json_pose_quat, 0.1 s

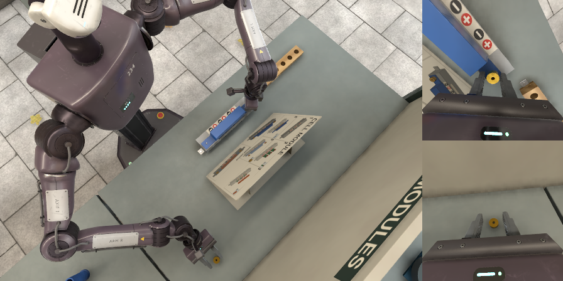R 616 -345 886, 76 -25 -60, -31 -95 0, 42. L 447 269 892, 0 0 -100, -45 89 0, 32. Base. Camera 520 -192 1976, -12 22 -97, 88 48 0
{"right": {"position": [0.616, -0.345, 0.886], "rotation": [0.070, 0.883, -0.143, 0.441], "gripper": 0.042}, "left": {"position": [0.447, 0.269, 0.892], "rotation": [0.002, 0.232, -0.973, -0.001], "gripper": 0.032}, "base": [0.000, 0.000, 0.000]}

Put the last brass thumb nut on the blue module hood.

{"right": {"position": [0.623, -0.348, 0.857], "rotation": [0.070, 0.884, -0.142, 0.440]}, "left": {"position": [0.448, 0.269, 0.892]}}
